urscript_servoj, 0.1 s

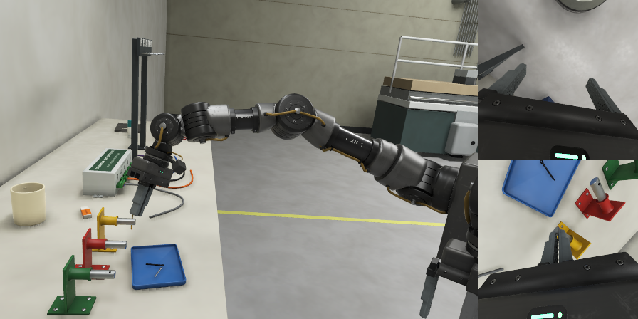R joints -49 130 -4 43 -12 57 -161, 588 -755 896, 43 1 -90, 88 20 43, 5. L joints 138 -16 -128 82 -41 52 -165, 493 -71 918, 0 0 -100, 0 100 0, 110. Torso joints 516. Camera 1090 -65 1278, -76 -59 -27, -63 77 9
servoj([-0.8619, 2.2750, -0.0740, 0.7486, -0.2171, 0.9918, -2.8106]) # right
rq_move(244) # right
servoj([2.4114, -0.2739, -2.2291, 1.4257, -0.7239, 0.9140, -2.8808]) # left
rq_move(0) # left
set_torso([0.516])

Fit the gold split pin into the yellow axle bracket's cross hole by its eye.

servoj([-1.1257, 2.2489, 0.0984, 0.3761, -0.0914, 1.3243, -2.7430]) # right
rq_move(255) # right
servoj([2.4092, -0.2750, -2.2320, 1.4217, -0.7235, 0.9169, -2.8832]) # left
